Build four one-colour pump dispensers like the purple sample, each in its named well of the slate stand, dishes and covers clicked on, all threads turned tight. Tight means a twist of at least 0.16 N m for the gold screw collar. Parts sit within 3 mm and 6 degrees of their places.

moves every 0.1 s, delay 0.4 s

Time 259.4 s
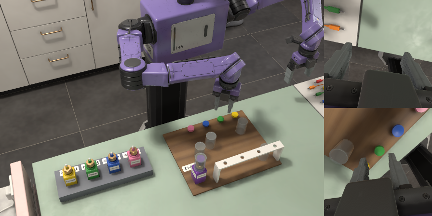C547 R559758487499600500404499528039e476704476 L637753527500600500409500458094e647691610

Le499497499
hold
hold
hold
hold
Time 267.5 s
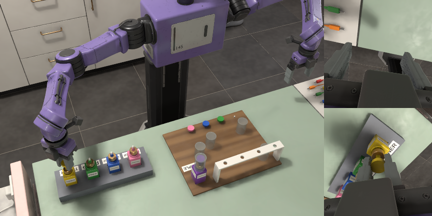C547 R419749414500600500409500542025e415710497 L637752527500600500409500458094e647691610

R499496499
hold
R500496500
hold
hold
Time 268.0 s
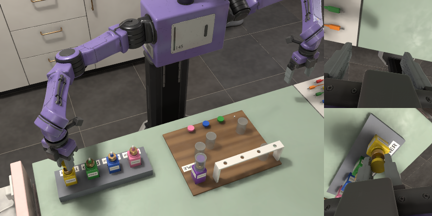C547 R419750415500600500409500542025e415710497 L637753527500600500409500458094e647691610

hold
R500502500
R500503500
R500504500
R500503500500500500514
hold
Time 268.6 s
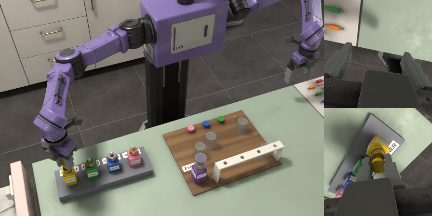C547 R419749414500600500409500542025e415710497 L637752527500600500409500458094e647691610

hold
hold
hold
hold
hold
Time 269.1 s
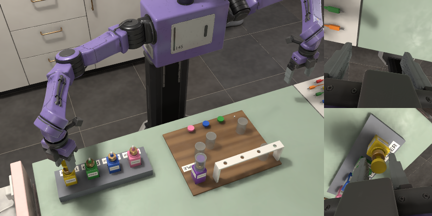C547 R419750414500600500409500542039e415710497 L637752527500600500409500458094e647691610

hold
R500499501
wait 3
R505489503
R512479507
R528475515500499500500
R544478524500498500500
R557486531500496500500
R565492535500496500500
R567497536500496500500
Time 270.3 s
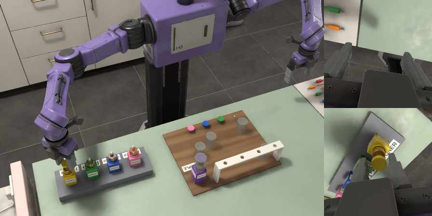C547 R420749415500600500409500542039e414709497 L637752527500600500409500458094e647691610

R569499537501496499500
R569500538501496499500e500501499
R569500538501495499500e504500495
R569501538e507501491
R569501537501496500500
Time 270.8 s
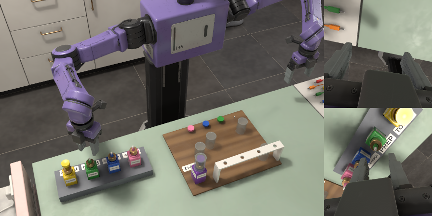C547 R438742425500600499408500539039e411709502 L637752527500600500409500458094e647691610

R570501537501496499500
R570500537501495499500
R570500537501496499500
R569500537501496500500e527491476
R569501537501496500500e532491474
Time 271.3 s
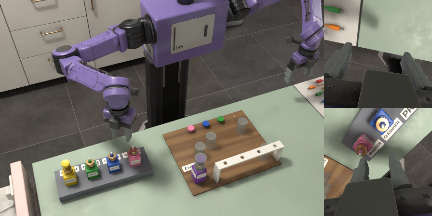C547 R466742440500600499406500533039e412709500 L637752527500600500409500458094e647690610

R568502537500496500500e536494473
R568506537500496499500
R568510537500496499500
R567516536501496499500
R566520535501495499500e551500476
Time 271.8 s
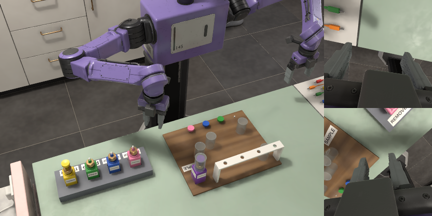C547 R490742453500600499404500529039e421705492 L637752527500600500409500458094e647690610

R565525535501495499500e553506478
R563530534500496499500e554508481
R562533534500496499500e557511484
R561534533500496499500e557514487
R560534532500496499500e559514491
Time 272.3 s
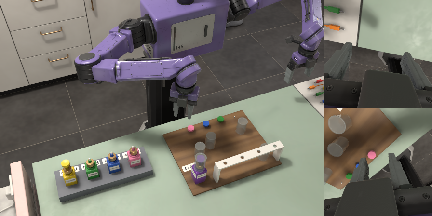C547 R519746468499600500403500523039e438703482 L637752527500600500409500458094e647690610

R556532530500496499500e557515495
R547527525e546514498
R535520519500497499500
R522512511
hold
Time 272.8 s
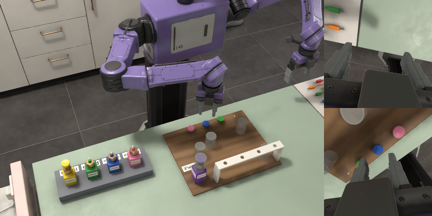C547 R543757481499600500401499517039e460707476 L637752527500600500409500458094e647690610

hold
hold
hold
R500509500
R500517499
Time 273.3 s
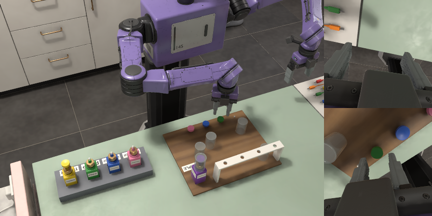C547 R556765488500600500401500514039e474710476 L637753527500600500409500458094e647690610

R500525499e499517500
R500526499
R500525500
R500522500
R500515500
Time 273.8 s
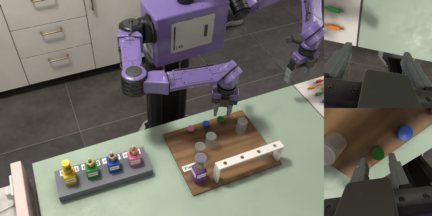C547 R557768488500600500401500514039e474711476 L637753527500600500409500458094e647690610

R500509500
hold
hold
hold
R499500500499501500461
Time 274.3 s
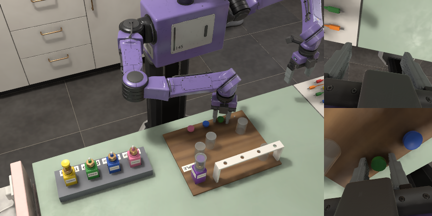C547 R557776488500600500401500514039e474717476 L637752527500600500409500458094e647691610

hold
hold
R500500500500500500500
hold
hold
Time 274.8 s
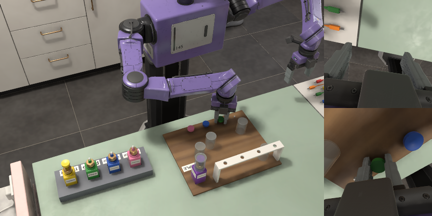C547 R557777488500600500401500514026e474717476 L637753527500600500409500458094e647691610

hold
R500490500
R499481499e498491499
R495472497e494486499
R489470494e487486499
R476468488e474484499
R463469481e462486500
R453468474e451486502
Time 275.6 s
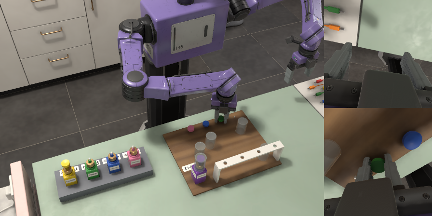C547 R557776488500600500401500514025e474716476 L637753527500600500409500458094e647691610

R446468470500501500500e445485506
R443467469e445487509
R442467468e444487513
R441467468e449490515
R441468468e450489518
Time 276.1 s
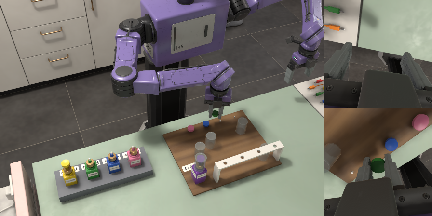C547 R547763483501600500401501514025e464710475 L637753527500600500409500458094e647690610

R440470468e452493520
R439473467501501501500e456495521
R438477466e459499522
R437481465e463501522
R436486465e464505523
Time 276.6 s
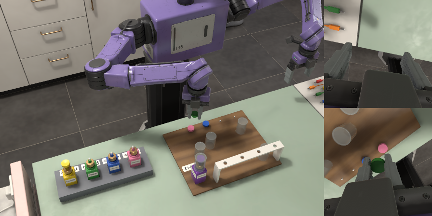C547 R526751471501600499401501515025e442706480 L637752527500600500409500458094e647691610

R435490464
R435495464500501501500
R434498464
R434500464
R434500464
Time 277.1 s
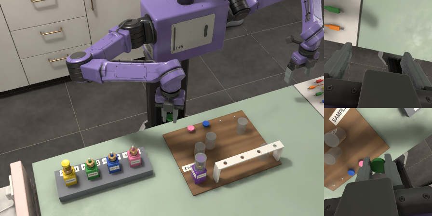C547 R505742459501600500401501516025e426705488 L637753527500600500409500458094e647691610

R434500464
R435500464499501500500
R435501464e492506507
R435502464
R436504465
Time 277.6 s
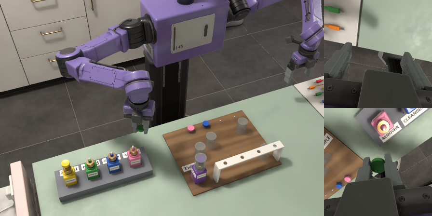C547 R477740444501600500401501517025e416707496 L637753527500600500409500458094e647690610

R439507467500501501500
R449510472
R460510479
R475508487
hold
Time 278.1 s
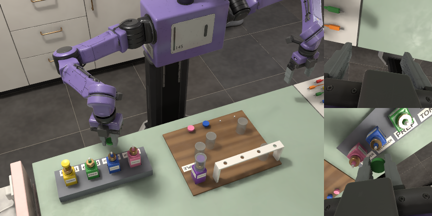C547 R452741429501600500402501517025e412709500 L637752527500600500409500458094e647691610

hold
hold
hold
R501504499499500500500
R501507499
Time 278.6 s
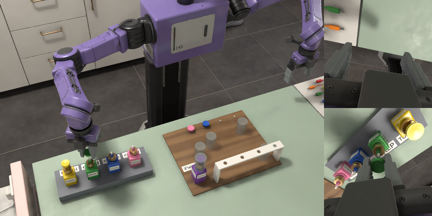C547 R437744421501600500402501518025e413709499 L637752527500600500409500458094e647691610

R501510500
R500511500
R500512500
R500512500
R500512500
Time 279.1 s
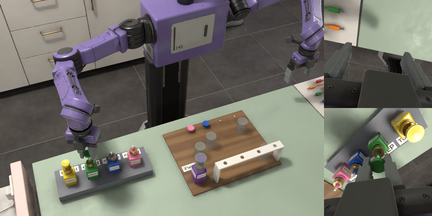C547 R437745421500600500402500518025e413710499 L637752527500600500409500458094e647690610

R500512501
R500509500
R500506500
R499501499500500500500
R499497499
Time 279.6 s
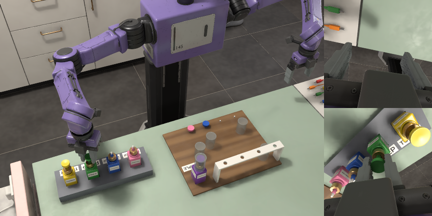C547 R437750421500600499402501518025e412711500 L637752527500600500409500458094e647690610

R499496499
hold
R500496501
R500497501
hold
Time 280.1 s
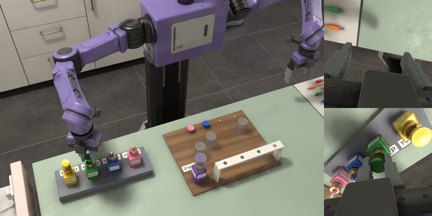C547 R437750421501600499402501518025e412711500 L637753527500600500409500458094e647691610

hold
R499502500
R500504500
hold
R500503500500500501513
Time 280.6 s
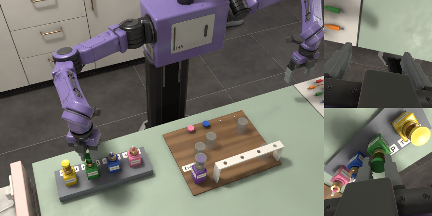C547 R437749421501600499402501518025e412710500 L637752527500600500409500458094e647690610

hold
hold
R500500500500500500500
hold
hold
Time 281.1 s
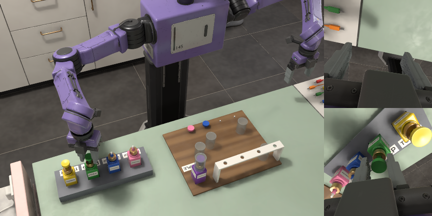C547 R437750421501600499402501518039e412711500 L637752527500600500409500458094e647690610

R504489503
R511479507
R528474516
R544478526
R558486533e500499499
R564492537501499500503e501501499
R566496539e504501495
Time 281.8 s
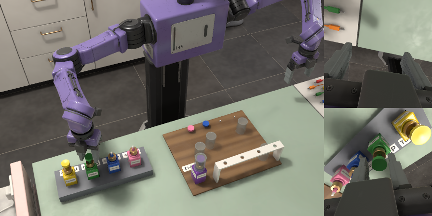C547 R438748422501600499402501518038e412710500 L637752527500600500409500458094e647690610

R567499540
R567500540
R568500540
R568501540501499500500
R568503540
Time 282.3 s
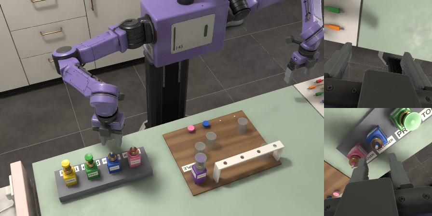C547 R456742432500600498402501518041e412709500 L637753527500600500409500458094e647691610

R567506540e525496478
R567509539e529498476
R566514539500499499500
R565519538
R563525537
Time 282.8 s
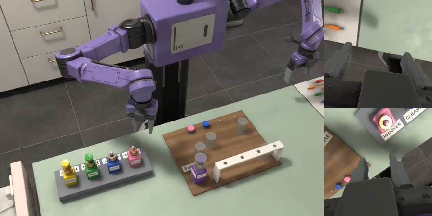C547 R484742448500600499401500516041e417707495 L637752527500600500409500458094e647690610

R562530537501499499500e543506476
R561533536e546509477
R561534536501499499500e551513478
R559533534500499499500
R555531532
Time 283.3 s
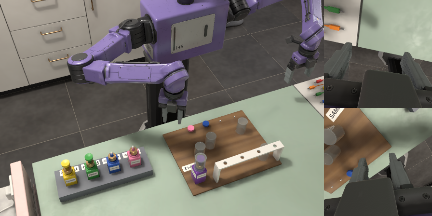C547 R509747463500600499401500516041e430706486 L637752527500600500409500458094e647690610

R546527527500499499500
R535521521e534509493
R521513513e520509496
R511506506e510506498 Le499498500
hold
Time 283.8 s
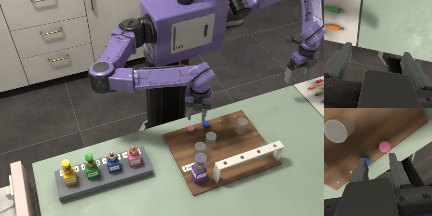C547 R532760477499600500401499515041e449709478 L637752527500600500409500458094e647690610

hold
hold
R500500500
R500502500
R500509500
